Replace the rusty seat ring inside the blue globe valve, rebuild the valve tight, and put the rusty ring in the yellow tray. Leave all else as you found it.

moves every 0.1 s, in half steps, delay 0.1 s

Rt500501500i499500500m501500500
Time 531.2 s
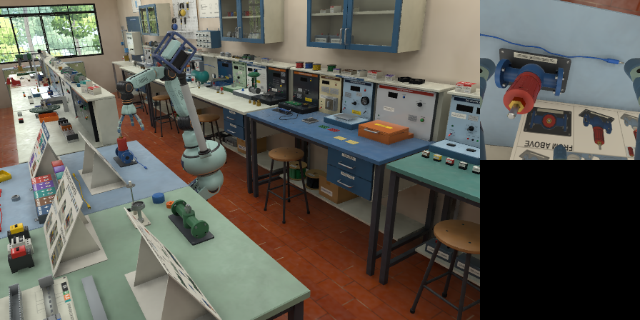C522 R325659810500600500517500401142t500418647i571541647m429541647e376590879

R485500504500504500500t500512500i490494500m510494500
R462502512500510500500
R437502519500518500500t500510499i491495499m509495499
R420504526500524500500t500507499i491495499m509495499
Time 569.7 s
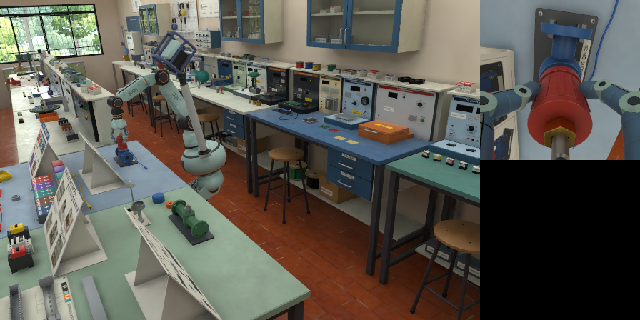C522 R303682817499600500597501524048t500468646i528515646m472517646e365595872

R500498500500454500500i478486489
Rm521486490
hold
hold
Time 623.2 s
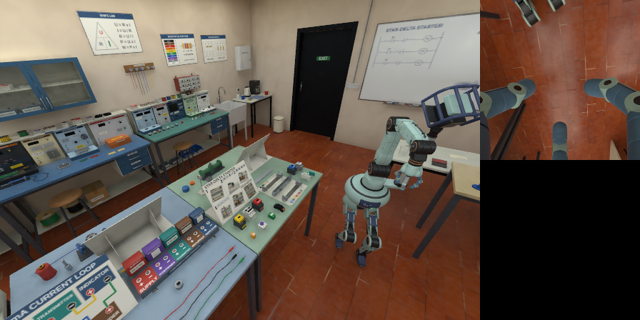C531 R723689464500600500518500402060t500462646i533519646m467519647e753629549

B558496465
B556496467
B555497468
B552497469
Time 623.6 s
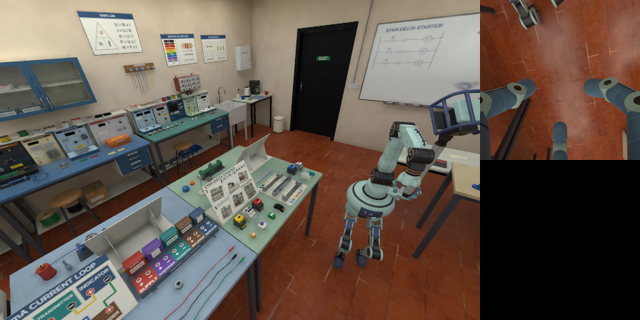C531 R705689445500600500508500400060t500462646i533519646m467519647e743629525

B549497470
B546497472
B543498474
B540498477
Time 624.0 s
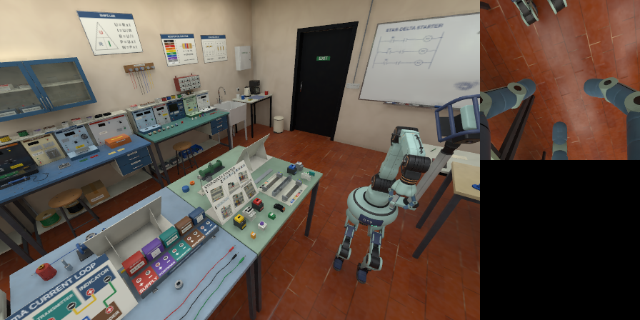C531 R688689430500600500499500400060t500462646i533519646m467519647e732629506

B538498478
B534498480
B531498481
B528499483
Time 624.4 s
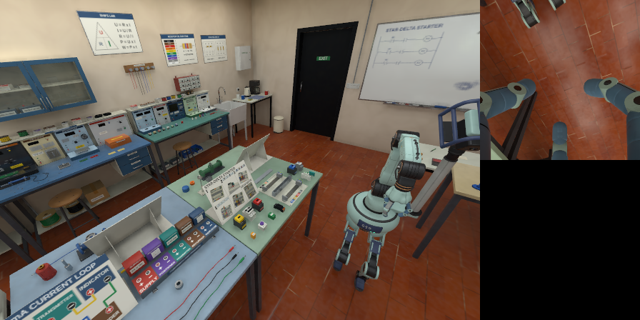C531 R674689420500600500492500400060t500462646i533519646m467519647e723629492

B525499485
B522499487
B518499489
B515500491
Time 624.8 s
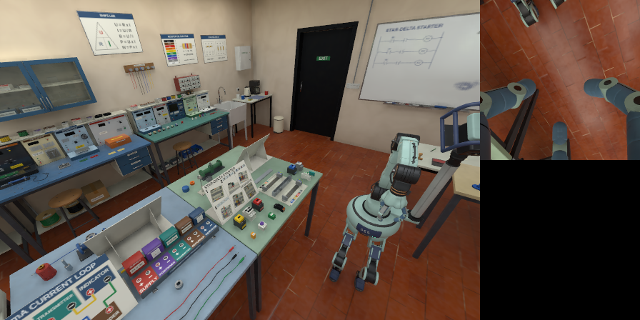C531 R665689413500600500488500401060t500462646i533519646m467519647e717629483

B512500493
B508500495
B504500498
B502500499
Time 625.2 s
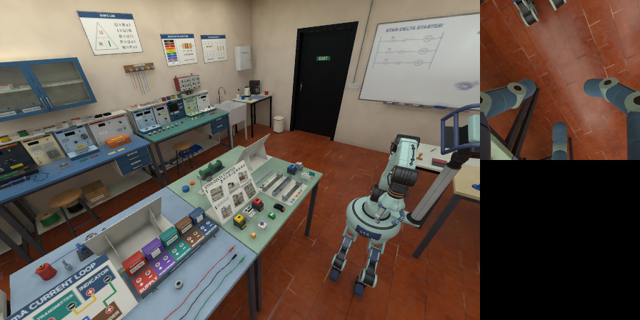C531 R661689411500600500486500401060t500462646i533519646m467519647e714629479

B504501498
B508503494
B513505491
B518507488
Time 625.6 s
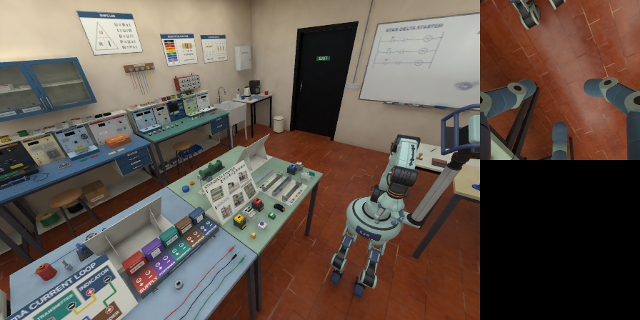C531 R659689409500600500485500401060t500462646i533519646m467519647e713629477

B523509484
B527510481
B532511478
B536513475
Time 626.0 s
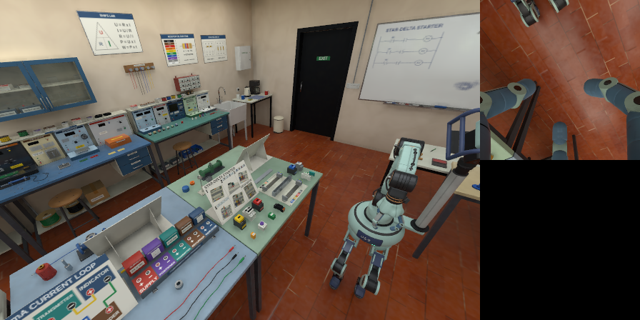C531 R652689401500600500480500402060t500462646i533519646m467519647e710629468

B540515472
B544516470
B548517468
B551518465
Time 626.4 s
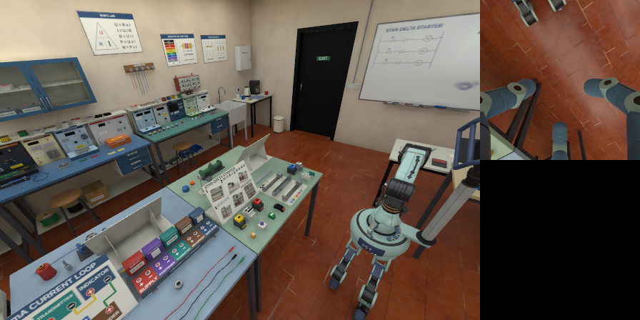C531 R640689389500600500471500404060t500462646i533519646m467519647e703629451

B554519462
B557520460
B560521459
B563522457
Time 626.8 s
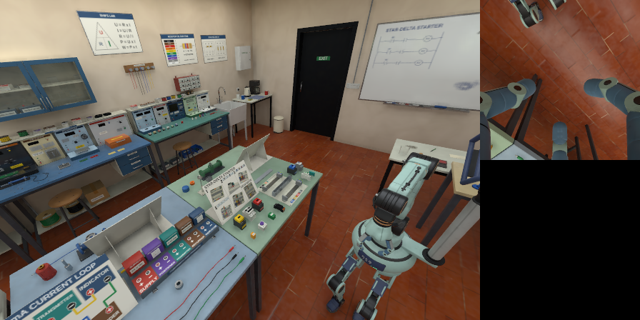C531 R619689372500600500459500409060t500462646i533519646m467519647e688629422

B565522456
B567523454
B568524453
B568524453
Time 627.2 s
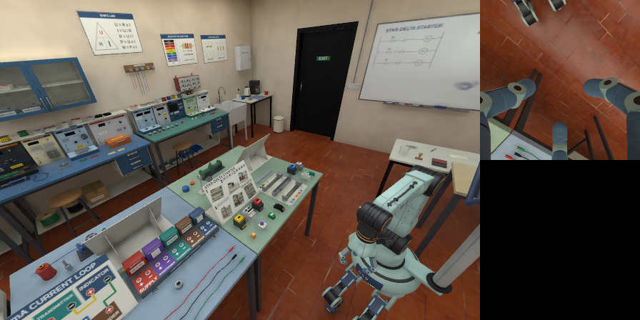C531 R597689358500600500448500414060t500462646i533519646m467519647e675629403

B569524453
B570524452
B570524452
B570524452
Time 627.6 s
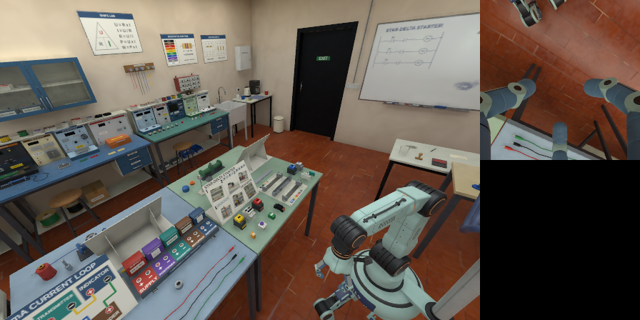C531 R570689346500600500436500423060t500462646i533519646m467519647e653629379

B570524452
B570523452
B568523453
B565523455
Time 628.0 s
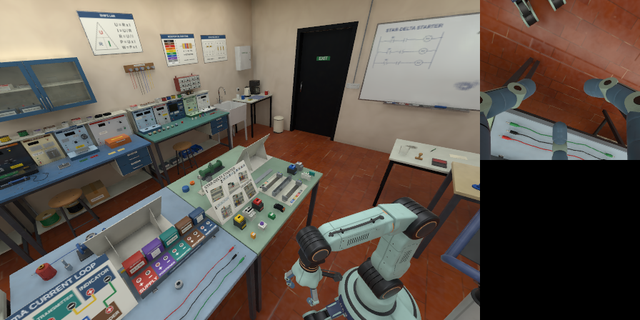C531 R540689338500600500426500433060t500462646i533519646m467519647e628629359

B563522456
B562521458
B559521460
B557520461
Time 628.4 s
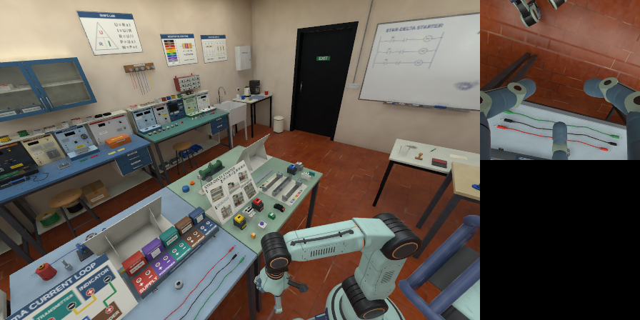C531 R513689334500600500418500443060t500462646i533519646m467519647e603629343

B553519463
B550518465
B546517468
B543515471
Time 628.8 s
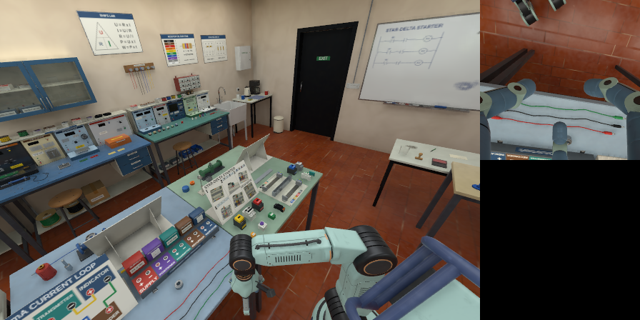C531 R491689334500600500412500453060t500462646i533519646m467519647e579629333

B539514473
B535513476
B530511479
B525510482
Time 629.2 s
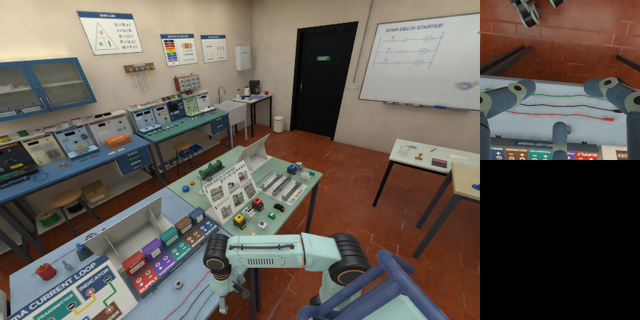C531 R474689335500600500408500460060t500462646i533519646m467519647e562629327

B521508485
B516506489
B512504492
B507503495
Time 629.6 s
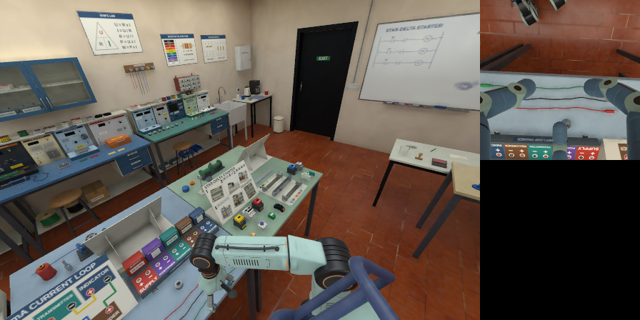C531 R466689336500600500407500464060t500462646i533519646m467519647e552629324

hold
hold
hold
hold
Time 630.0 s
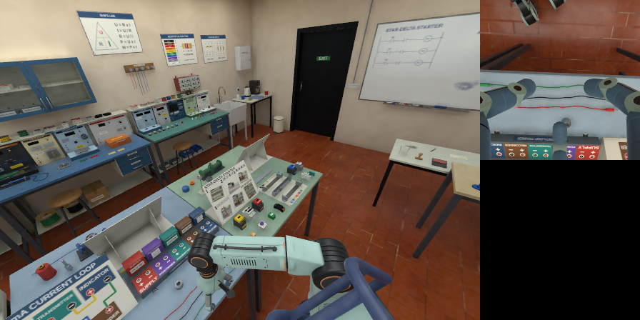C531 R465689337500600500407500464060t500462646i533519646m467519647e550629324

hold
hold
hold
R481510513
R461522526
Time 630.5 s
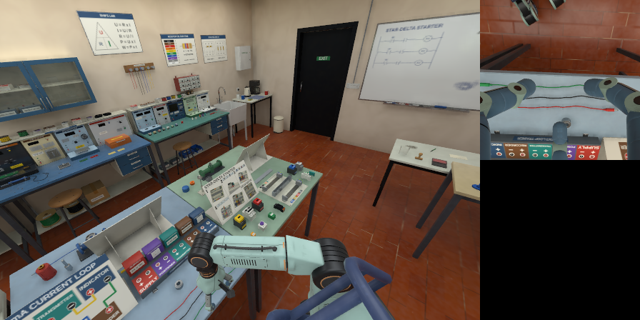C531 R465689337500600500407500464060t500462646i533519646m467519647e550629324

R442534539
R432540547
R428542551
R428542551
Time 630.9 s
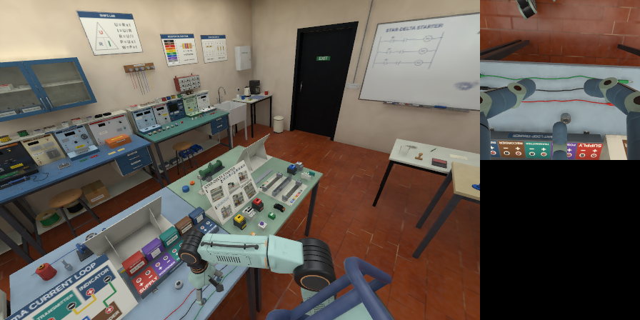C531 R454695344501600499407501464060t500462646i533519646m467519647e537630326

R426542551
R426542551
R426542551
R426542551
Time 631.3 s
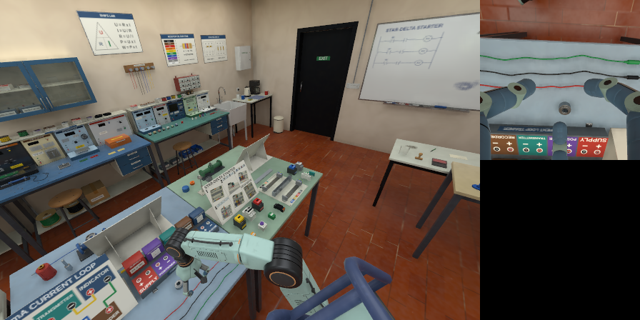C531 R437704356501600499407501464060t500462646i533519646m467519647e519636331

R426546551
R428548549
R432554547
R436560545
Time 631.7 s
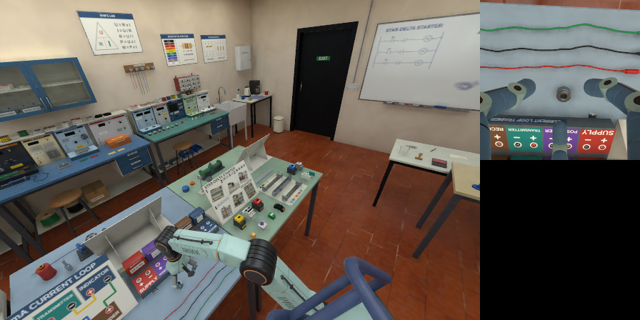C531 R420715368501600499407501464060t500462646i533519646m467519647e499650340

R442568539
R448578534
R461586526
R471586519
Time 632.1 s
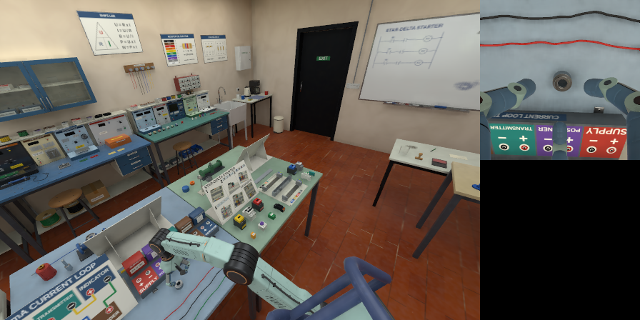C531 R409729375501600499407501464060t500462646i533519646m467519647e489660345

R484572509
R494552504
R500528500
R500510500
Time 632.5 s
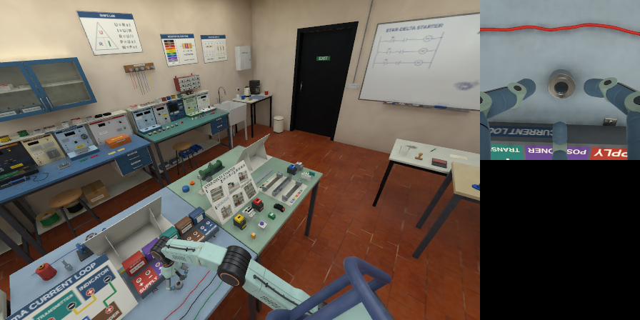C531 R405744378501600500407501464060t500462646i533519646m467519647e484667347

hold
hold
R498520500t500502500i497498500m504498499
R498540498502500502500t500506499i492495498m509495498
